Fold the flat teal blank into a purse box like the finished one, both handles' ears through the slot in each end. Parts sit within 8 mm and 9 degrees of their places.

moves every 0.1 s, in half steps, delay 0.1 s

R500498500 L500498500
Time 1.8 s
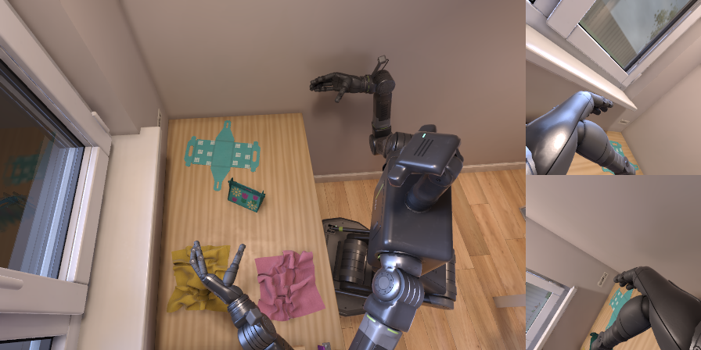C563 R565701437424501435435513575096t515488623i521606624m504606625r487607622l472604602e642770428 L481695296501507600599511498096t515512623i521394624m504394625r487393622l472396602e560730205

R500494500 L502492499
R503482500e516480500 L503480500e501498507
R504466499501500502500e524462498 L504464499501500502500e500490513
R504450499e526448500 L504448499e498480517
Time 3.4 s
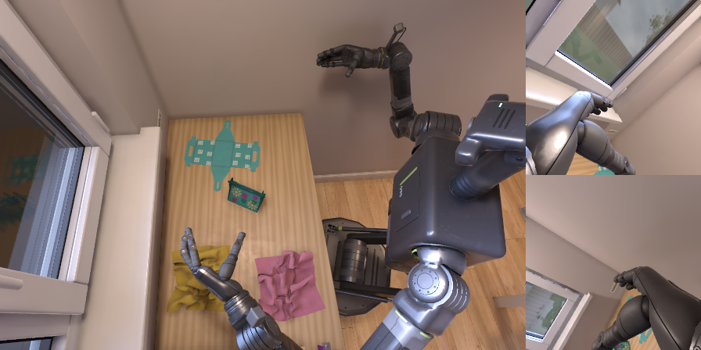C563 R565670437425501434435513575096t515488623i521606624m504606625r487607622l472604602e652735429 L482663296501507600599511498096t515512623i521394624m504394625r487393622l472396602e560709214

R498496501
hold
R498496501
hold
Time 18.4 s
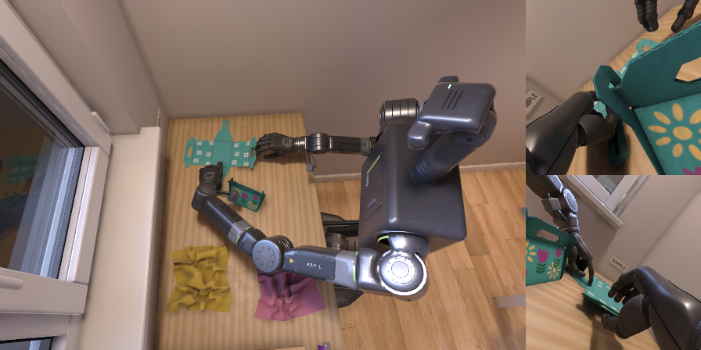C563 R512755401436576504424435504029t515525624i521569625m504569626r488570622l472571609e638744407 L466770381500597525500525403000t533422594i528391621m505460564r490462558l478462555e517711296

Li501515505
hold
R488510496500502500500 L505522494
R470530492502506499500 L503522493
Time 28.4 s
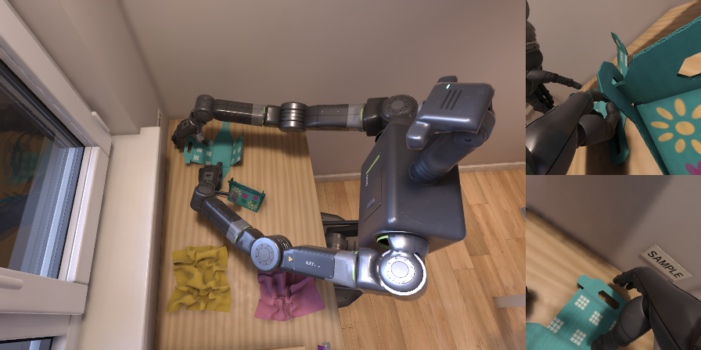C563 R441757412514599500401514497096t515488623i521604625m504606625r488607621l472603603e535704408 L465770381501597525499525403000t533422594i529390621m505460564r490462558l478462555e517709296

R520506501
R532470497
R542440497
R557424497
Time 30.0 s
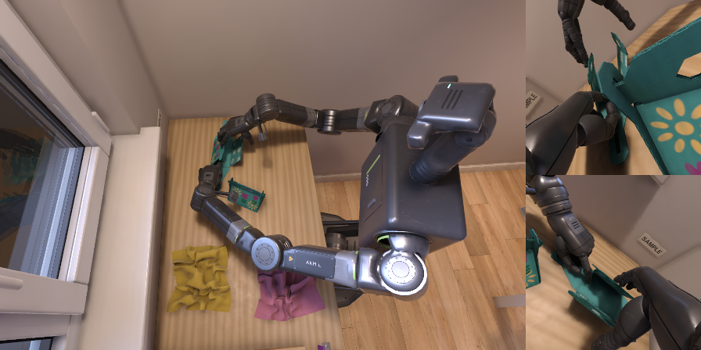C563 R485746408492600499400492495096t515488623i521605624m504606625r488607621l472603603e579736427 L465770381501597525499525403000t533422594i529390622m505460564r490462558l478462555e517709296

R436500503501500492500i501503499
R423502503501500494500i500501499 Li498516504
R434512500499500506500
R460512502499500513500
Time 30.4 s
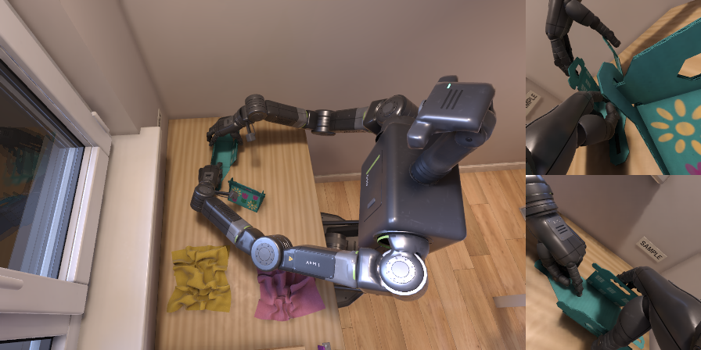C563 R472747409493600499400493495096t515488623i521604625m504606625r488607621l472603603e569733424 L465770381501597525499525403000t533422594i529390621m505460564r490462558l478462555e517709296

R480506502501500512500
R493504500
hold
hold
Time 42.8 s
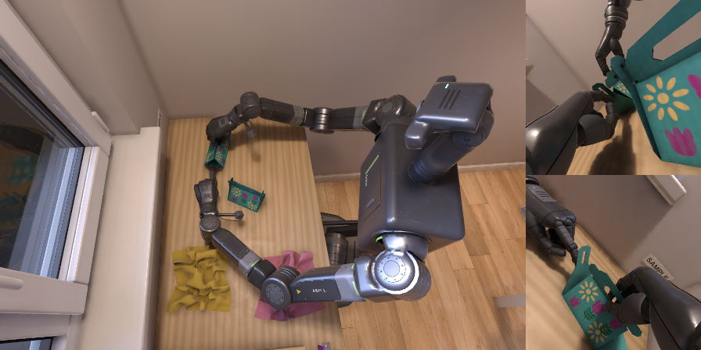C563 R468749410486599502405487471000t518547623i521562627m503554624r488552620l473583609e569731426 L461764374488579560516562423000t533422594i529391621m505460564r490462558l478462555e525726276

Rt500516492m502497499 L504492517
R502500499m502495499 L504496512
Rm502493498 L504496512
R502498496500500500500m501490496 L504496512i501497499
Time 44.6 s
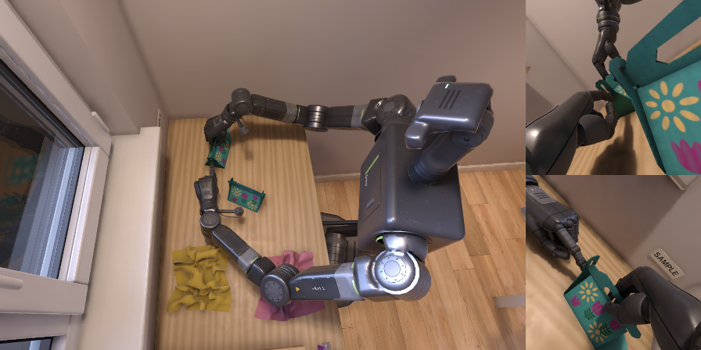C563 R467749410500600499404500472000t518546624i521561627m504553625r488552620l473583609e562727426 L461763375487579560516561423000t533422594i531387620m505460564r490462558l478462555e525725277

hold
L502498499i500498499
L501498492i500499500
L502498486i499500500
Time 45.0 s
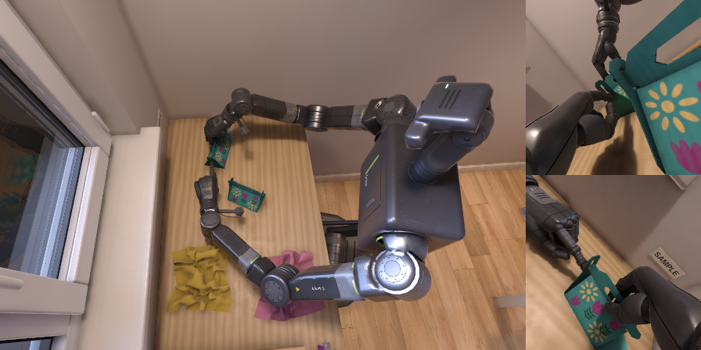C563 R467749410500600499404500472000t518546624i521561627m504553624r488552620l473583609e562727426 L461763375487579560516561423000t533422594i529387620m505460564r490462558l478462555e525725277

Li499502501
Li499504501
L502500503i500503501
L503500510
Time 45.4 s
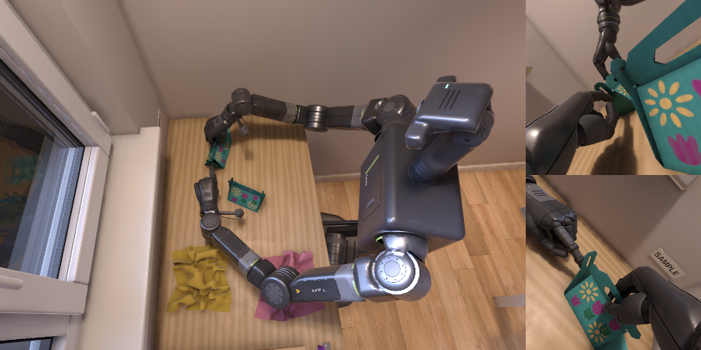C563 R467749410500600499404500472000t518546624i521561627m504553624r488552620l473583609e562727426 L461763374487579560516561423000t533422594i528389621m505460564r490462558l478462555e525725276

L505498514
L503496510
hold
hold
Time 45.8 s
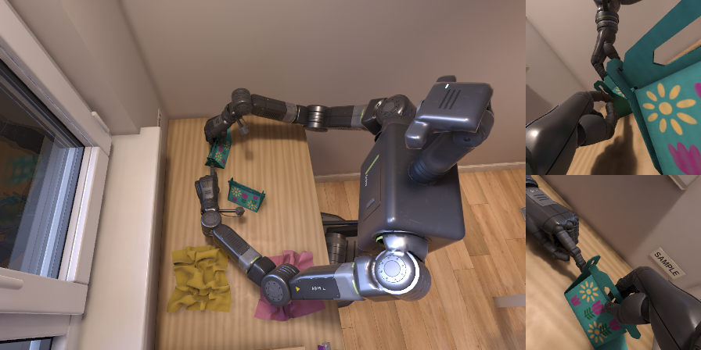C563 R467749410500600499404500472000t518546624i521561627m504553625r488552620l473583609e562727426 L461763376487579560516561423000t533422594i529390621m505460564r490462558l478462555e525725277

L502498499
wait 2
R503500498501500509500 L499498498500504500500
R503500498503500518500 L496498498500508500500
R506500498503500515500 L497496500
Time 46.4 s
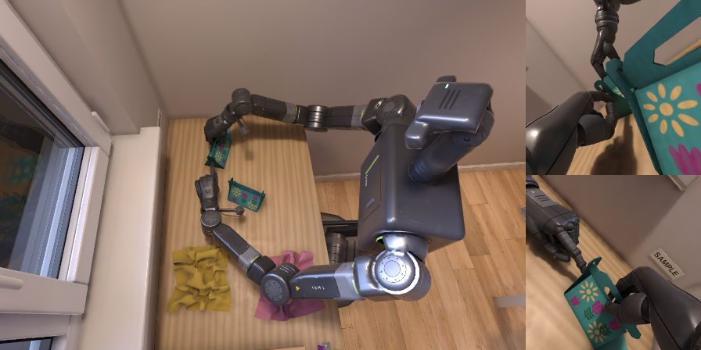C563 R467749410496600500404496472000t518546624i521561627m504553624r488552620l473583609e565729426 L461763376489579560515561422000t533422594i529390621m505460564r490462558l478462555e524725279

hold
R502498499501500502500
hold
hold
R500498497499500496500 L502496499
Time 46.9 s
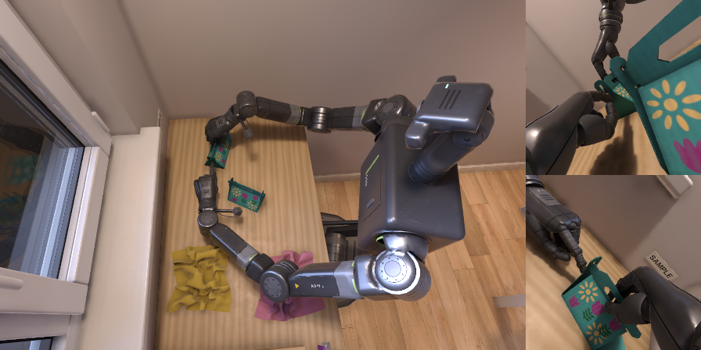C563 R467749410491600501404492472000t518546624i521561627m504553625r488552620l473583609e566730426 L461763376490579560514561422000t533422594i529390621m505460564r490462558l478462555e524724280

R500498497499500491500 L502494499
L501496502501500502500
L501496504
L505498507
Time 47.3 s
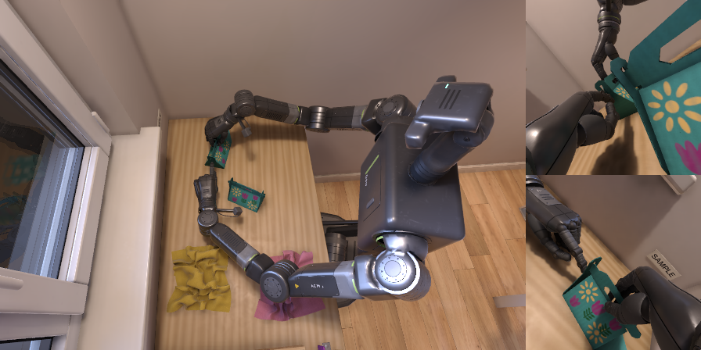C563 R467749410495600500404495472000t518546624i521561627m504553625r488552620l473583609e564729426 L461763377489579561513562422000t533422594i529391621m505460564r490462558l478462555e524724280

R502500499 L503496508
L503498508
L503498508
hold
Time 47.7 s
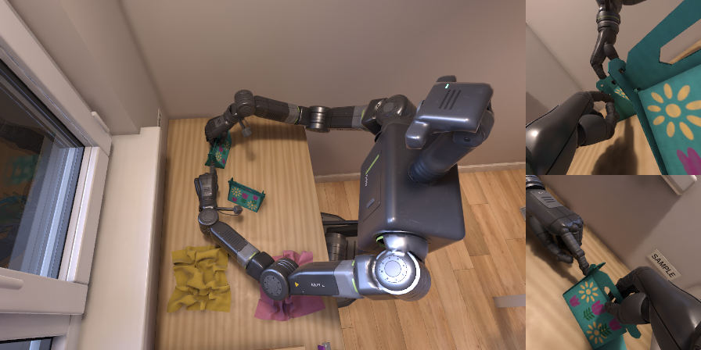C563 R467749410495600500404495472000t518546624i521561627m504553625r488552620l473583609e564729426 L461763378489578561513562423000t533422594i528391622m505460564r490462558l478462555e524724281

Li501498500
hold
hold
R504456495498484501500 L499482478i501497499
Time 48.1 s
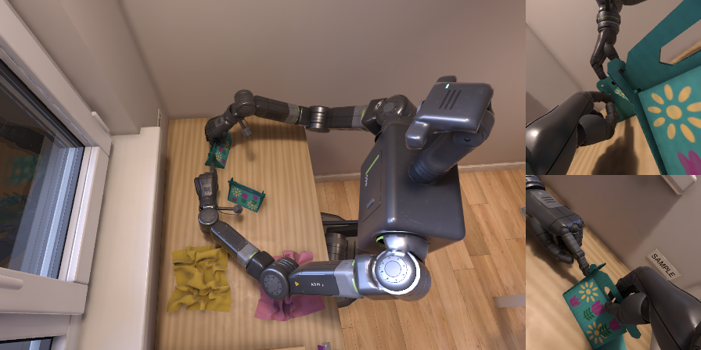C563 R467749410495600501404495472000t518546624i521561627m504553625r488552620l473583609e564729426 L461763378489578561513562423000t533422594i528392622m505460564r490462558l478462555e524724281

R505414494500468503500 L494464453e488488445
R504382495502460506500 L489454432e488482430
R507386493501458504500 L489454429i500501500e490482434
R509390491501460504500 L491456433500502497500
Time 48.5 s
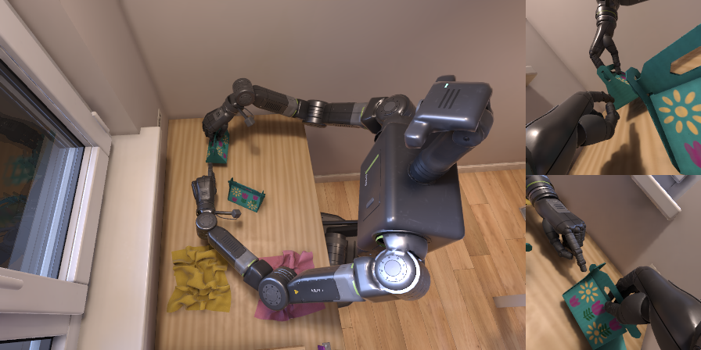C563 R468733409493600499412493452000t518546624i521561627m504553625r488552620l473583609e558720430 L459756369489579561513562422000t533422594i529389621m505460564r490462558l478462555e523722269

R512396489501460504500 L493456431
R521414478501460504500 L497460431501506494500
R531434464498458504500 L504466426501508492500
R546462443498460504500 L511474426501512487500
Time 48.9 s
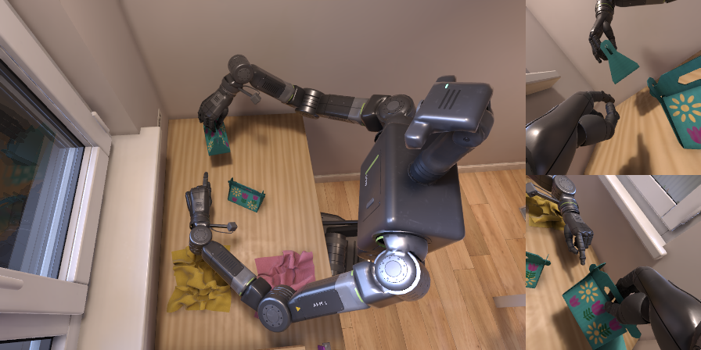C563 R471714406490599497430491429000t518546624i521561627m504553625r488552620l473583609e553711432 L458748355493579561513562422000t533422594i529390621m505460564r490462558l478462555e522719258

R557486428500460503500 L517480427500516483500e499480461
R567502418501460504500 L522486431501518480500e498480470
R569510414501460504500 L526490433502520479500e498484477
R571512413500460503500 L527494434502520479500e499488481
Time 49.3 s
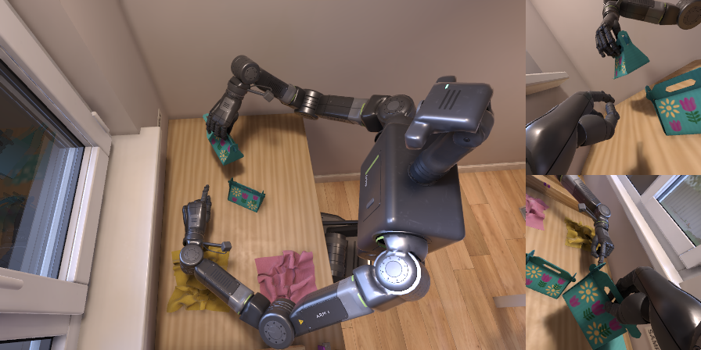C563 R482711392488599494453489413000t518546624i521561627m504553625r488552620l473583609e554716430 L462745341509578562512561421000t533422594i529390621m505460564r490462558l478462555e523715251

R571512413500460503500e507524485 L525494435502520479500
R569510414500460503500e508516494 L525496438502520479500
R570510416499460506500 L525496438499520478500
R567510421498460504500 L528496439499518478500
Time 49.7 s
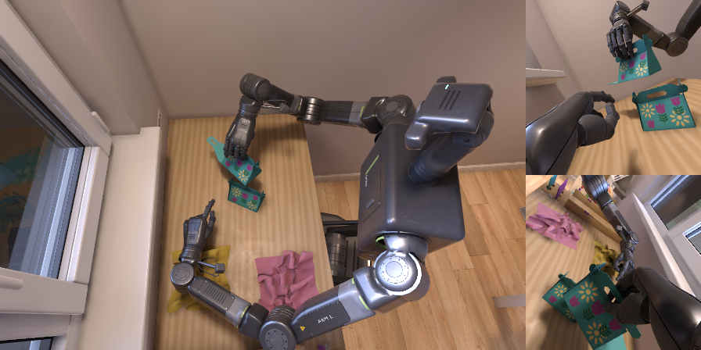C563 R496714374487599491480488403000t518546624i521561627m504553625r488552620l473583609e555720428 L468744328528574561510561421000t533422594i529390621m505460564r490462558l478462555e522713248

R565508422500460503500 L528494439499518478500
R558502427500460503500e488496486 L530496445502520479500
R556500431501460504500e484490492 L529496458501520480500
R554498437501460504500 L529504499501514484500
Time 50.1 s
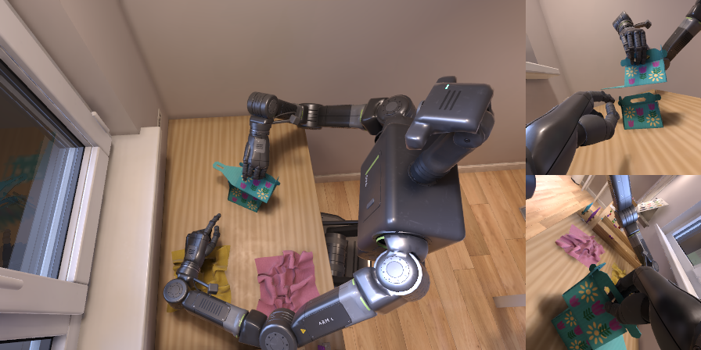C563 R509715358487598487508488401000t518546624i521561627m504553625r488552620l473583609e553720424 L474743315547568556508560420000t533422594i529390621m505460564r490462558l478462555e522712247

R552498439498460504500 L527508542500508490500
R550494440498460504500e475486479 L527510569
R547494445500462503500e475480486 L521508571499502498500
R530496466500476503500 L512504548
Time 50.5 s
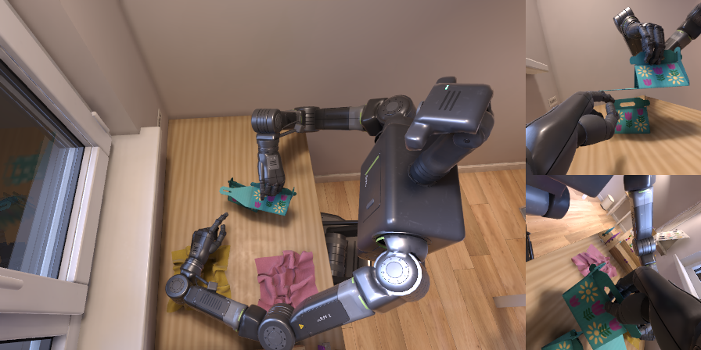C563 R519715345488598484536489407000t518546624i521561627m504553625r488552620l473583609e549718419 L480745323554565554508559420000t533422594i529390621m505460564r490462558l478462555e522715252

R512498486 L505500521
hold
R503498500
hold
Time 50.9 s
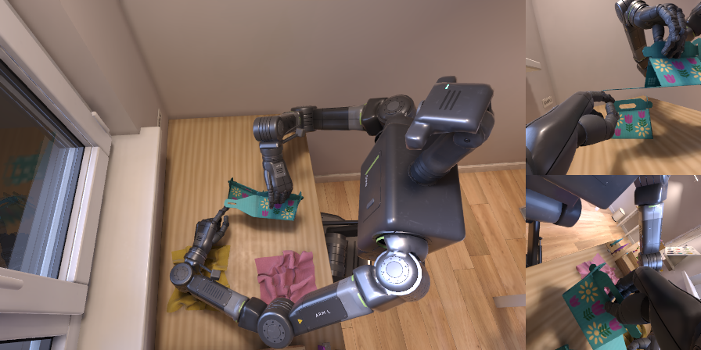C563 R521715342489598482543489410000t518546624i521561627m504553625r488552620l473583609e548718418 L480746328554565553508559420000t533422594i529390621m505460564r490462558l478462555e522715253

R501498502500500500500 L506484501
R501498502 L510460503
L516440506500500503500e503482466
L525434507e506482459
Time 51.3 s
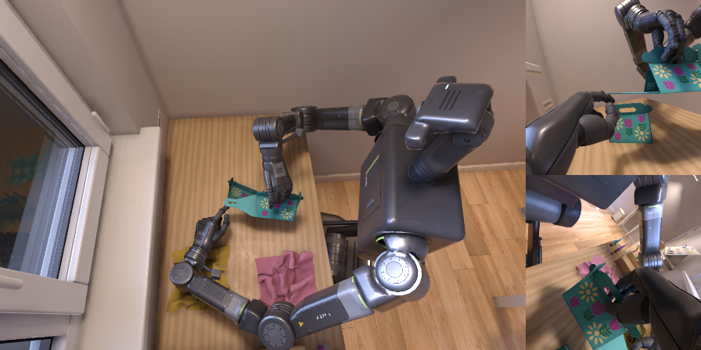C563 R521715342489598482543489410000t518546624i521561627m504553625r488552620l473583609e548718418 L482739328554565553508559420000t533422594i529390621m505460564r490462558l478462555e522714249

L536440506e510488459
L545450505e517494458
L551460503
L554474501
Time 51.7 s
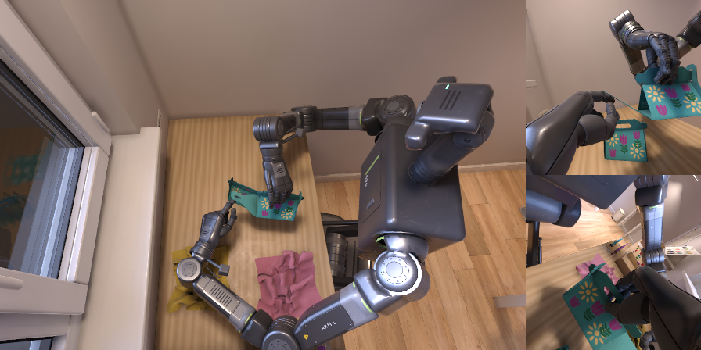C563 R521715342489598482543489410000t518546624i521561627m504553625r488552620l473583609e548718418 L490729329553566553507559419000t533422594i529390621m505460564r490462558l478462555e525712240

L554486501
L550496499
L542500500
L530502501
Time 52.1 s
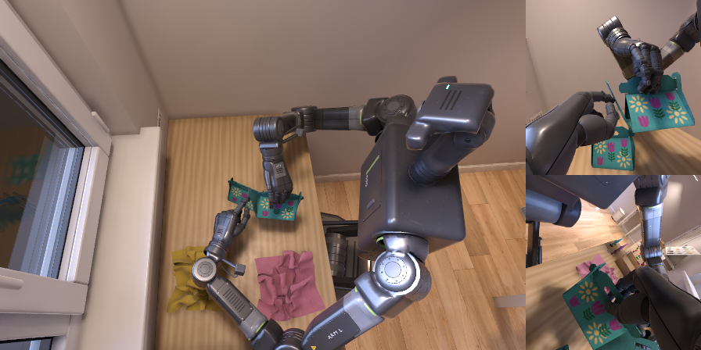C563 R521715342489598483543489410000t518546623i521561627m504553625r488552620l473583609e548718418 L500728329553566553507559420000t533422594i529390621m505460564r490462558l478462555e530713234

L520500501i499500500
hold
hold
hold
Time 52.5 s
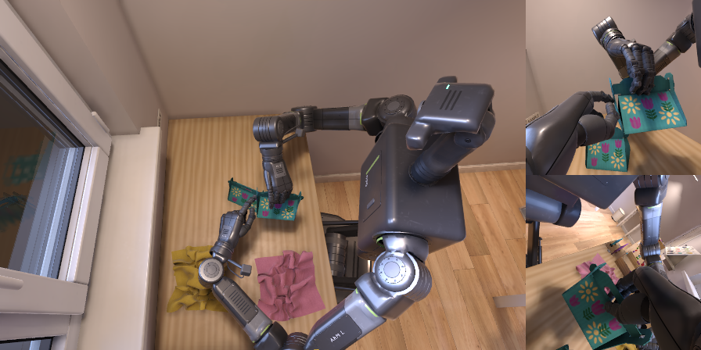C563 R521715342489598483543489410000t518546623i521561627m504553625r488552620l473583609e548718418 L502728329554566553507559420000t533422594i528390621m505460564r490462558l478462555e532713233

L507498503i501501500
L511500502499502498500
L514500502
L513500501
L511500502
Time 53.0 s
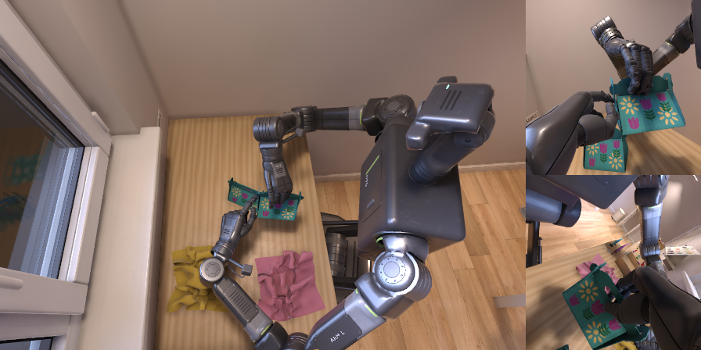C563 R521715342489598483543489410000t519546623i521561627m504553625r488552620l473583609e548718418 L503728329555565552507559419000t533422594i528390621m505460564r490462558l478462555e532713232

L510498500
L508498501
hold
Li502501501
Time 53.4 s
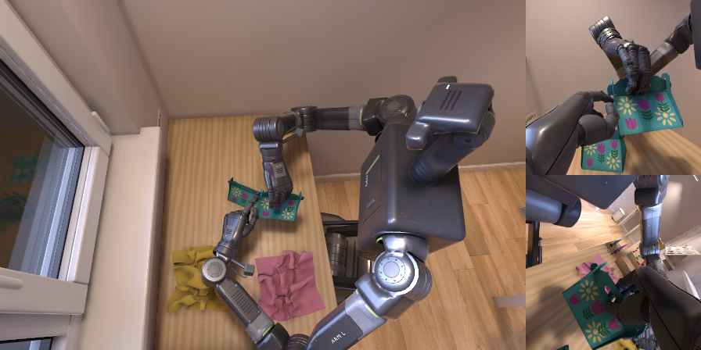C563 R522715342489598483543489410000t519547623i521561627m505553625r488552620l473583609e548718418 L504728329555565553508559419000t533422594i528390621m505460564r490462558l478462555e533713232

hold
hold
L482496481501492504500i503501500e502488486
R503498508500502500500 L461494462501484512500i503500500
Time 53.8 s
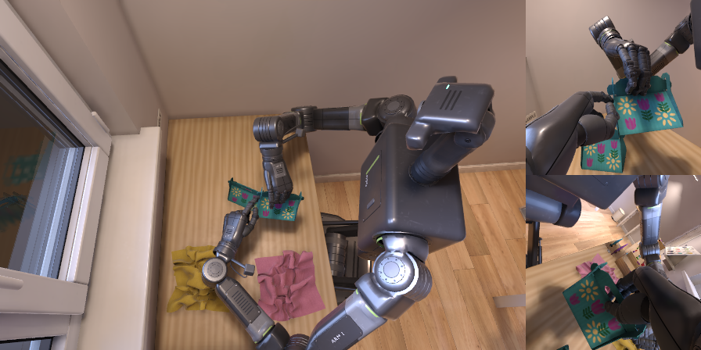C563 R521715342489598482543489410000t519546623i521561627m505553625r488552620l473583609e548718418 L503728328553565554509559420000t533422594i529390622m505460564r490462558l478462555e533713231

R508496539503514498500 L458494451500476517500i501501500
R514492576505528494500 L472496456500474517500i499500500
R519490597507536493500 L483498463499472520500i498500500
R520494601507538493500 L486498466499470520500
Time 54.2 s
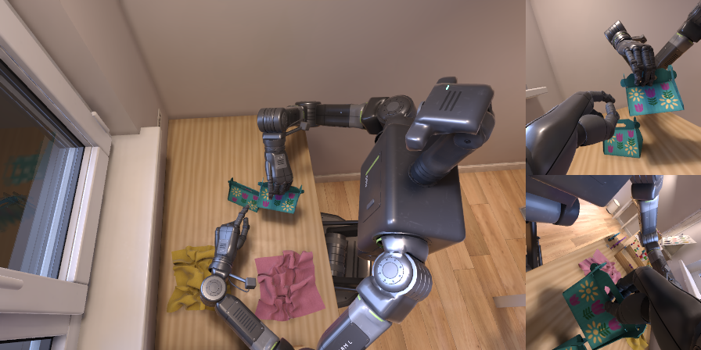C563 R523714354490599487527490404000t519546623i521561627m505553625r488552620l473583609e554717428 L495728319535571562516560422000t533422594i529390622m505460564r490462558l478462555e539710222

R517512596507536493500 L486498466499470520500
R514532588507534493500 L485498464501470519500
R511556568505526494500 L485498464501470519500
R509574547505518497500 L485500464501470519500
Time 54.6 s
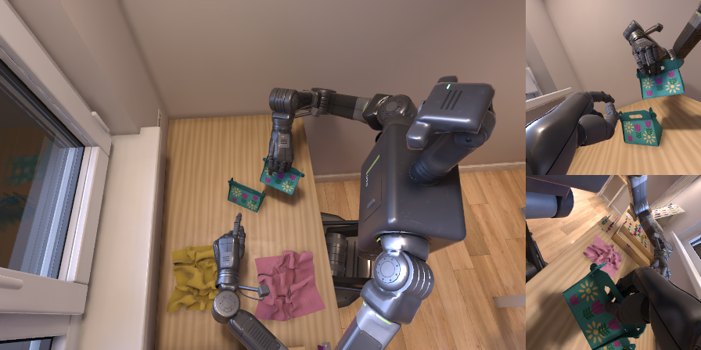C563 R526720372492599494504494400000t519546623i521561627m505553625r488552620l473583609e570718442 L491728312511574567524563426000t533422594i529390622m505460564r490462558l478462555e549706213

R508588531503512498500 L485500464499470520500e542476463
R505590524502508499500 L484500467499470520500
R503592522502508499500 L484500467501468519500
R502586520502508499500 L484500467501468519500
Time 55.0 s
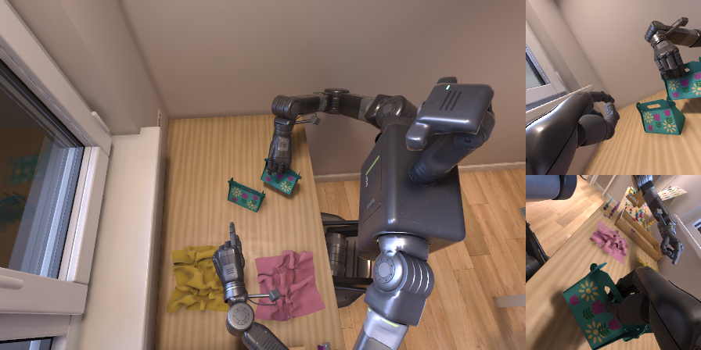C563 R527738378493600496496496400000t519546623i521561627m505553625r488552620l473583609e583724445 L487728304486574566530567432000t533422594i529390622m505460564r490462558l478462555e557702207

R502564513e538518495 L484500467501470519500e547508486
R502534506 L485500472500472517500e545520495
R500516500 L489502481501482512500
R500508500
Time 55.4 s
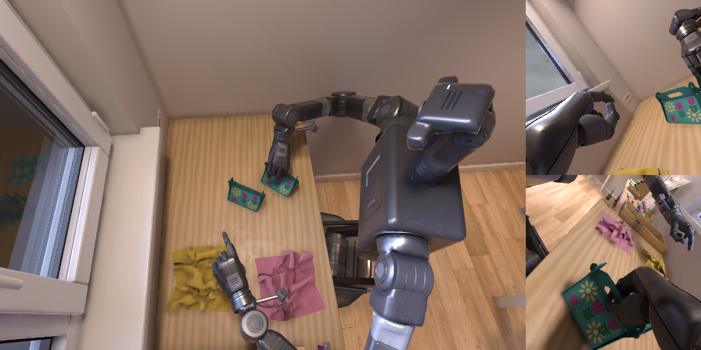C563 R527747379494600496494496400000t519546623i521561627m504553625r488552620l473583609e589726444 L483729298466571562534571438000t533422594i529390622m505460564r490462558l478462555e566705205

R500504500
hold
L501498502
hold
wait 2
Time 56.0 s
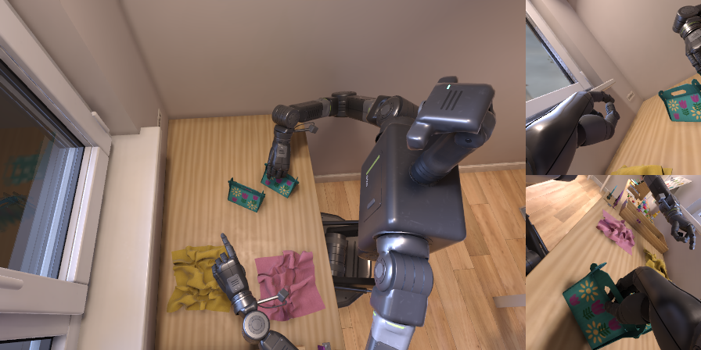C563 R527748379494600496494496400000t519546623i521561627m505553625r488552620l473583609e589726444 L483729298466570562534571438000t533422594i529390622m505460564r490462558l478462555e566705205

hold
R498500504 L498498501
L497498502
hold
L500500503
L501500502
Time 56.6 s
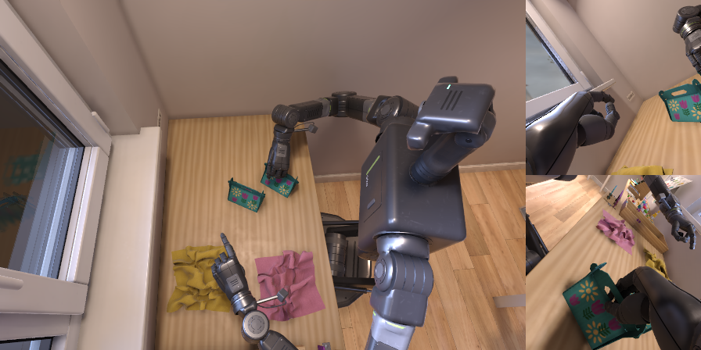C563 R527748380494600496494496400000t519546623i521561627m505553625r488552620l473583609e589726444 L483729298466570562534571438000t533422594i529390622m505460564r490462558l478462555e566705205

hold
R500498500t500509497i500495499m500499500
Rt499500500i500499500m500499500
Rt500499500i500501500m500501500r500501500l500501500
Rt500498500i500501500m500501499r500502500
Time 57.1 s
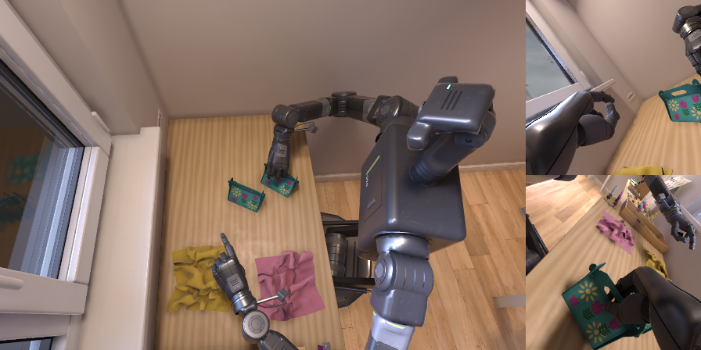C563 R527748379494600496494496400000t519545624i521563627m504555626r488552620l473583609e589726444 L483729298466570562534571438000t533422594i529390622m505460564r490462558l478462555e566705205

Rt500498499i500502499m500502499r500503500
Rt499498499i500503499m500502499r500504500l501501500
Rt498487500i500506499m500508500r500508501l500507499
Rt497482501i500509499m500513501r499512501l500510498
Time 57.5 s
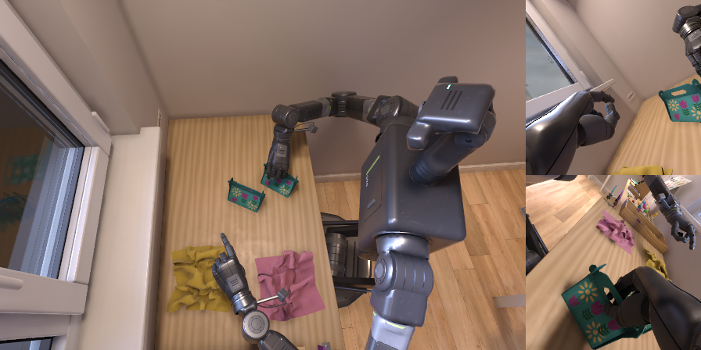C563 R527748379494600496494496400006t518541623i521566626m504558624r488557620l473586609e589726444 L483729298466570562534571438000t533422594i529390622m505460564r490462558l478462555e566705205

Rt497478501i500512499m500517501r499517502l499512496
Rt498480501i500514500m500518501r499519501l500509496
Rt499486500i500509500m500512500r500514501l501506497
Ri500503500r501507500l501504498
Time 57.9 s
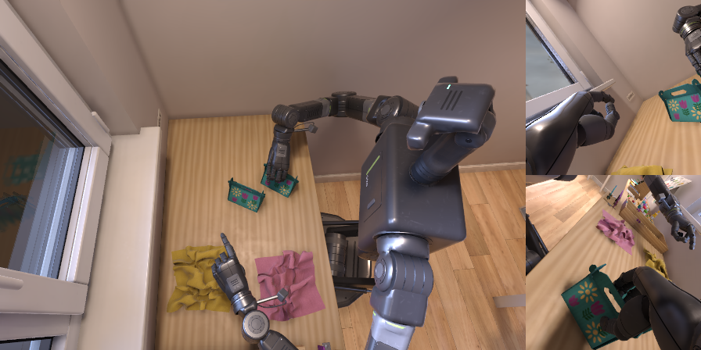C563 R527748379494600496494496400048t515516625i521581626m504579626r487578622l472599605e589726444 L483729298466570562534571438000t533422594i529390622m505460564r490462558l478462555e566705205

Rr501503500l500501500
hold
hold
R501498502
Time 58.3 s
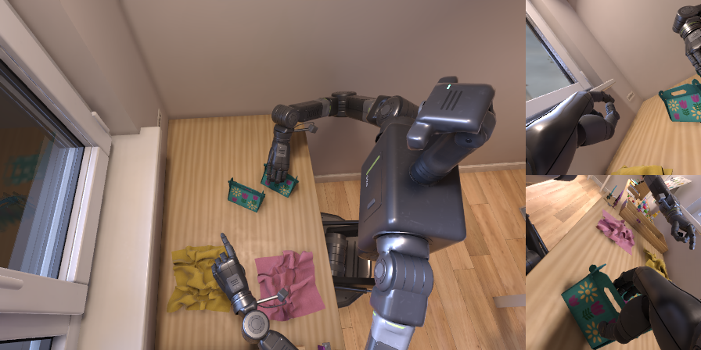C563 R527748379494600496494496400052t515513624i521580625m504581625r488581622l472600605e589726444 L483729298466570562534571438000t533422594i529390622m505460564r490462558l478462555e566705205

Rl500498501
R501496502l500497501
R498482501l500497502
R498458501l500497501
R501436502496500501500l500496502
R507422503487500499500l500496502
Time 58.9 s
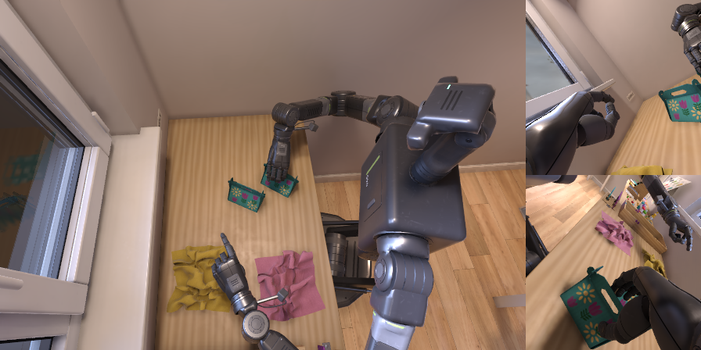C563 R527743379493600496494496400052t515513624i521580625m504581625r488581622l472596606e586724445 L483729298466570562534571438000t533422594i529390622m505460564r490462558l478462555e566705205

R512418504477498502500l500496502
R517418503468498503500l500496501
R520420503462498502500l500496501
R520420503461498501500l500497501
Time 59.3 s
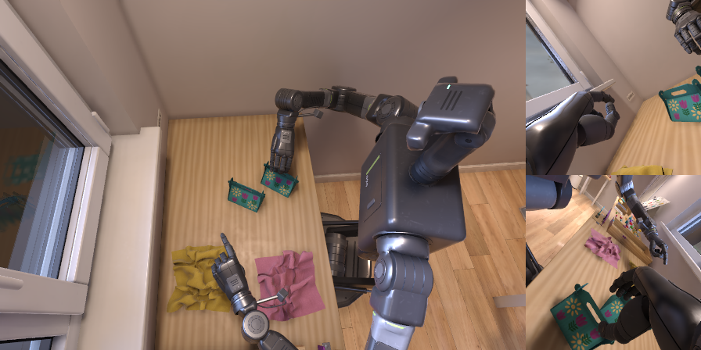C563 R530726379492597479495478402052t515513624i521580625m504581625r488581622l472590609e588722448 L483729298466570562534571438000t533422594i529390622m505460564r490462558l478462555e566705205

R514438502470498499500l500497500e510508497
R506468501483498500500l500496500
R500492500l500498500
R498500501500500500500l500497500
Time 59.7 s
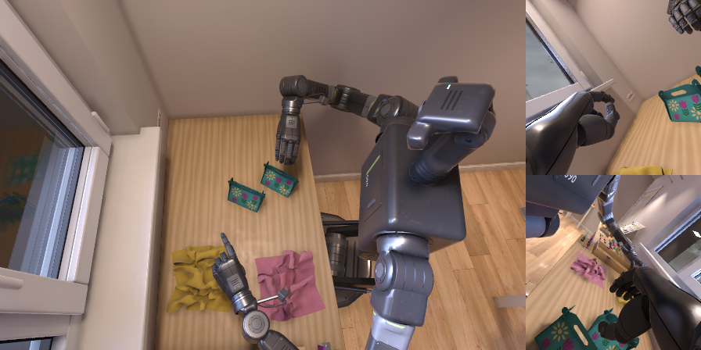C563 R532716379492592462497462408052t515513624i521580625m504581625r488581622l472585609e590723447 L483729298466570562534571438000t533422594i529390622m505460564r490462558l478462555e566705205

hold
hold
hold
R500498500
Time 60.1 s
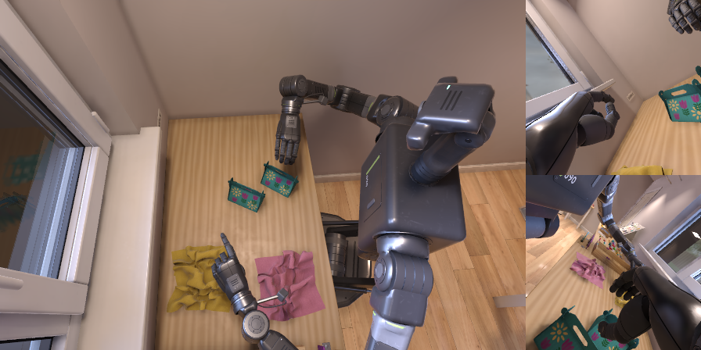C563 R532716379492592462497462408052t515513624i521580625m504581625r488581622l472583609e590723448 L483729298466570562534571438000t533422594i529390622m505460564r490462558l478462555e566705205

hold
hold
hold
hold
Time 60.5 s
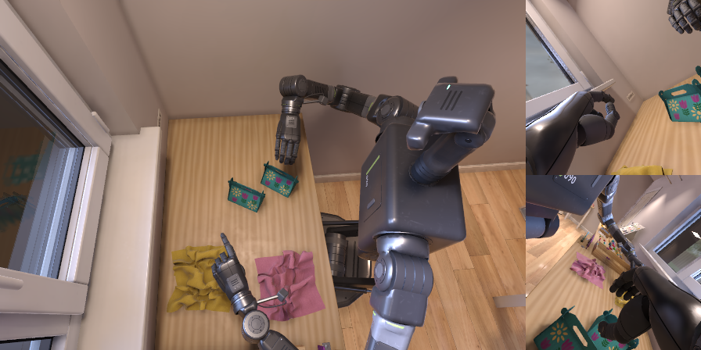C563 R532716379492592463497462407052t515513624i521580625m504581625r488581622l472583609e590723448 L483729298466570562534571438000t533422594i529390622m505460564r490462558l478462555e566705205

done
